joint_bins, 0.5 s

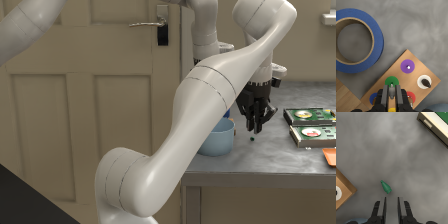R joints 9 62 -40 51 35 67 -36, 697 -44 59, 13 12 -98, 7 -99 -11, 16. L joints 23 50 7 60 -3 61 -19, 694 117 84, 17 0 -98, 2 -100 0, 8. Camera -395 -948 633, 61 71 -36, 75 -66 -1

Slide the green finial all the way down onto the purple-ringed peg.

111 151 50 127 203 154 224 47 128 128 128 128 128 128 128 17
